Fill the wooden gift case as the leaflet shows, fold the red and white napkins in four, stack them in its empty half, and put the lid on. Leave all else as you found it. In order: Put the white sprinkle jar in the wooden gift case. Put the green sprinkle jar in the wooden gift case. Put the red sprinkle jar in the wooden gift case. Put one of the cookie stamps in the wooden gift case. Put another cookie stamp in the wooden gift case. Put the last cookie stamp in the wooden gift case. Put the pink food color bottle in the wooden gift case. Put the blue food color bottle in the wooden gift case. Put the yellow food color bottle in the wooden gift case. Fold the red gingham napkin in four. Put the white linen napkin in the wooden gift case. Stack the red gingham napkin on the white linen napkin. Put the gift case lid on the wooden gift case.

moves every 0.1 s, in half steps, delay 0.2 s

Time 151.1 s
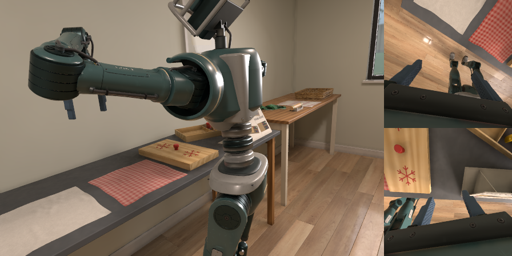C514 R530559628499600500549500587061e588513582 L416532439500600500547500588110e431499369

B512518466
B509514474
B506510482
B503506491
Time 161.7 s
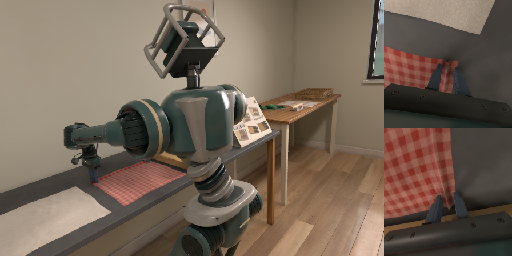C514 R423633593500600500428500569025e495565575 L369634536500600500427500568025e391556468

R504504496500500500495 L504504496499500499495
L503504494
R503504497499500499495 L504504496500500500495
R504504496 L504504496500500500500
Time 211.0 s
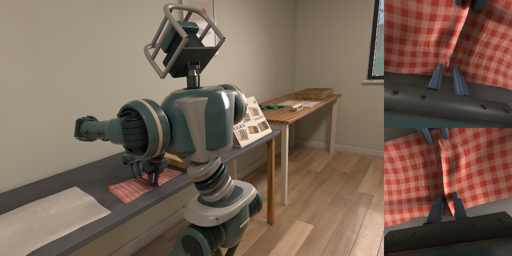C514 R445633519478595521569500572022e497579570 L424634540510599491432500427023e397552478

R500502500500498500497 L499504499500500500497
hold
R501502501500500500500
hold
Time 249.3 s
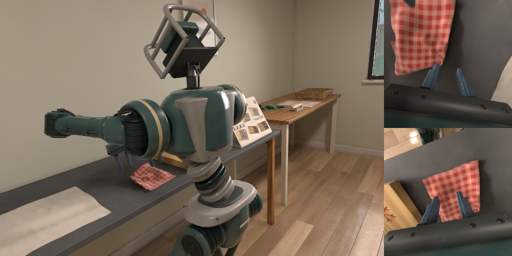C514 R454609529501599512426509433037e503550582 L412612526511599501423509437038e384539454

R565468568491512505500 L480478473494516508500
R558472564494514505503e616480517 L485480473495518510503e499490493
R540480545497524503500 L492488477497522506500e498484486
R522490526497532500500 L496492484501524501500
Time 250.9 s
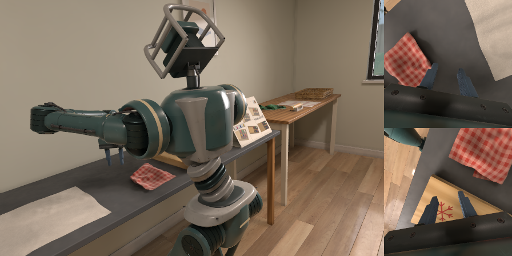C514 R478598557500600503400499509043e546545589 L408603512500600498400500502044e381534443

R512496519497536500500e523492498 L507494487501528501500
R511496517499534499500 L506494489501528501500
R511494517500534500500 L506496489501526499500
R511496514499530501500 L505498490501522499500
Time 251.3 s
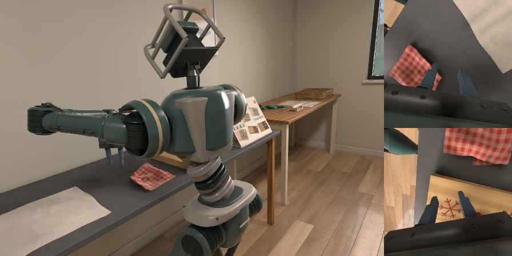C514 R480597560500600501406500535043e550544588 L409602509500600499403500523044e381533440

R508496512499522501500 L503498492500518500500
R505498509499516499500 L503498494500514500500
L502498496
R501500501500504500500
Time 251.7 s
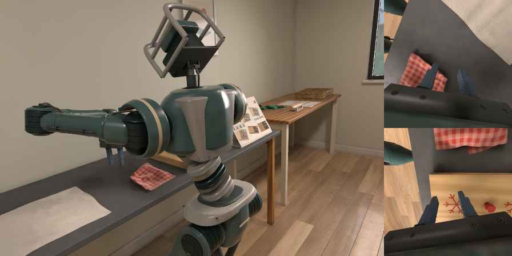C514 R482596563500600500415500552043e553544587 L410601507500600500407500538044e381534439

hold
hold
R510502510500502500500 L522506515500506500500
R521502519500506500500 L547512527500514500500
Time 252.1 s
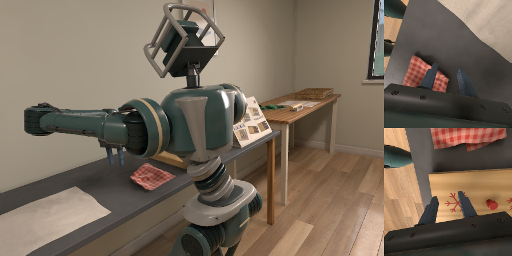C514 R483596564500600500417500555043e554544587 L410601506500600500408500539044e381534438

R533504529500510500500 L571516540500520500500
R540506534500512500500 L585518546501524501500e524502587
R543506537500514500500 L591520549500526500500e530500590
R543506537500514500500 L592520551500528500500
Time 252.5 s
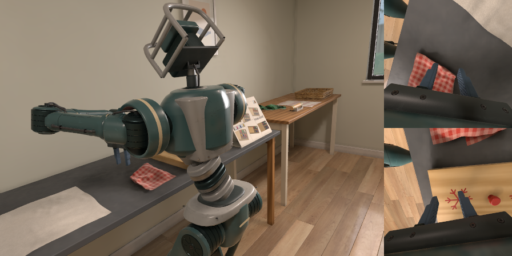C514 R488596568500600500420500559043e562545585 L421604513500600500413500549044e384534452

R539506535500512500500 L589524551500526500500
R536506532500512500500 L589528551500524500500
R537508534 L583536553501516499500
R537510534 L579544555
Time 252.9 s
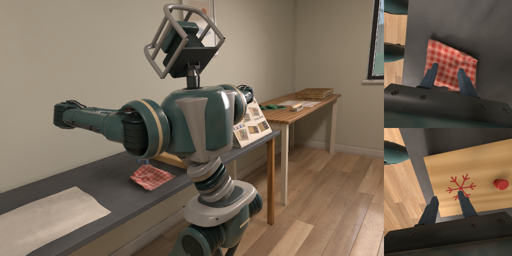C514 R497598576500600500426500568043e572545580 L443610524499600499425500567044e393537471

R534510531 L571548552
R528508526 L562546548
R521506519 L547538538
R515506513 L535528528
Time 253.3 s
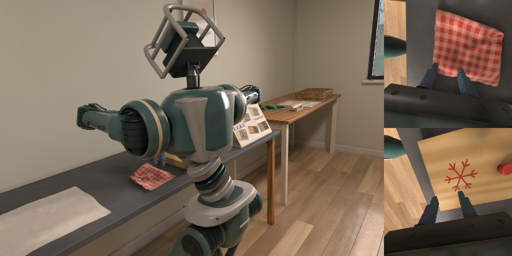C514 R504599582500600500427500568043e579545576 L456618534500600500427500569044e405544486

L519514515
hold
hold
hold
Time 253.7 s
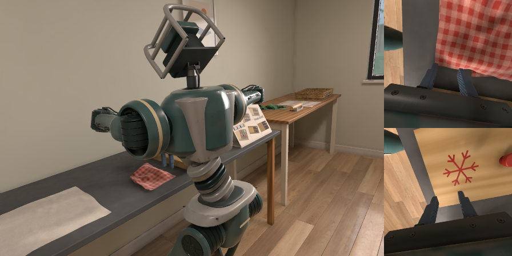C514 R506600584500600500427500568043e581545575 L463623539500600500427500569044e409547490

L499504501
L499510501
L500516500
L501518501
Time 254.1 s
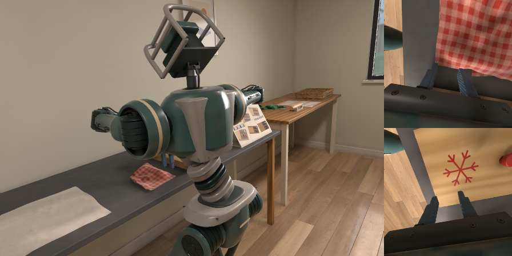C514 R506600584500600500427500568043e581545575 L463623539500600500427500569044e409548490

L501518501499500501500
L500518503
L500518503
L500518503
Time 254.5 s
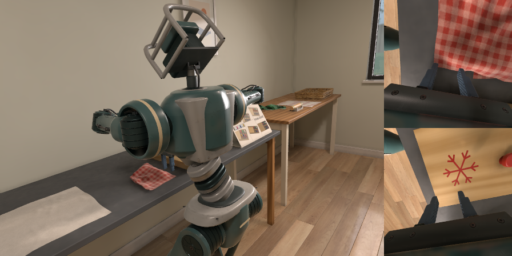C514 R506600584500600500427500568043e580545575 L463627539500600500427500569044e410550490

L500520500
L500520500
L500518500
L501516501
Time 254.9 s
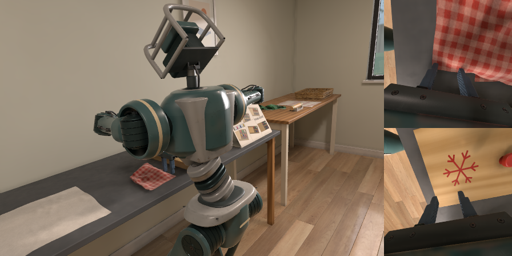C514 R506600584500600500427500568043e580545575 L463631540500600500427500569044e411552491

L500512500
L500508500
L500506500
hold
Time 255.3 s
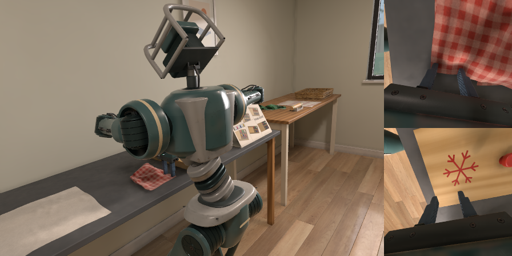C514 R506600584500600500427500568043e580545575 L463634540500600500427500569044e412554491

hold
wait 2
L500504500500500500496
L499504501
L497504503500500500493
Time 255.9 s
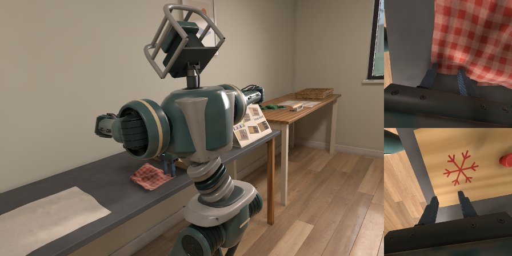C514 R506600584500600500427500568043e580545575 L463634540500600500427500569044e412554491

L494504503
L494504503500500500495
L493504504
L496504504500500500495
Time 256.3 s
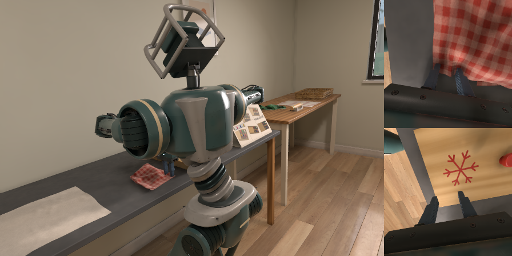C514 R506600584500600500427500568043e580545575 L463634540500600500427500569031e412554491

L496504504
L496504504500500500494
L494504505
L494504503500500500495
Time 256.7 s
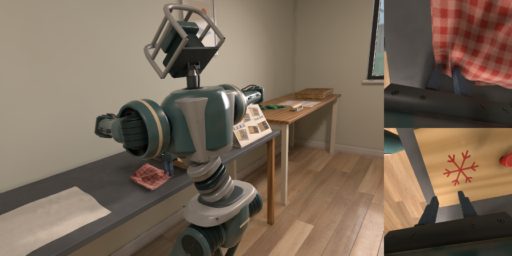C514 R506600584500600500427500568043e580545575 L462634541500600500428500569021e412554491

L494504503
L494504503500500500495
L494504505
L494504505501500501497
